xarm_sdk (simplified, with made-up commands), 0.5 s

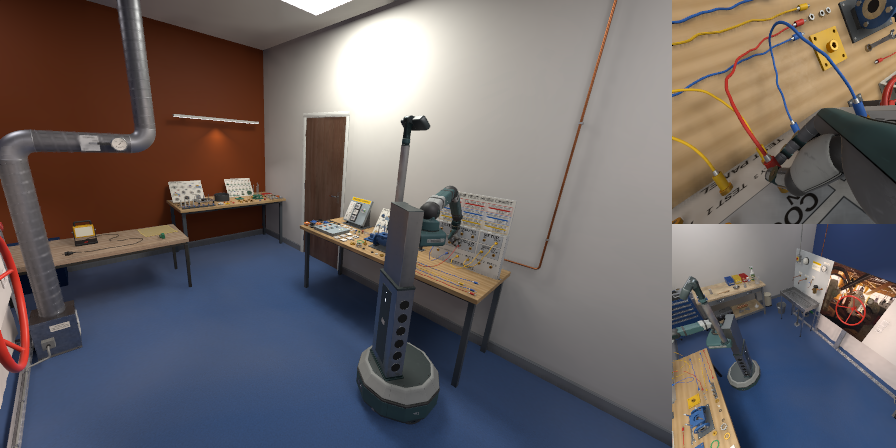R 592 360 968, 53 -34 -77, -50 61 -61, 1, tips 18 36 124, 16 59 126, 7 45 63. Base. Camera -883 -1441 1711, 24 93 -28, 97 -23 5
arm.set_servo_cartesian([592.1, 360.2, 967.7, -141.6, 8.7, -133.5])
arm.set_gripper_position(10)
arm.move_thumb(17.8, 35.6, 124.1)
arm.move_index(16.4, 58.5, 126.0)
arm.move_middle(6.5, 44.9, 62.8)
base.move(0.0, 0.0, 0.0)

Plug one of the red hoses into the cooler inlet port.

arm.set_servo_cartesian([600.3, 362.6, 969.5, -141.5, 8.9, -133.5])
arm.set_gripper_position(0)
arm.move_thumb(18.4, 64.7, 111.0)
arm.move_index(21.7, 27.8, 110.6)
arm.move_middle(6.5, 45.0, 62.8)
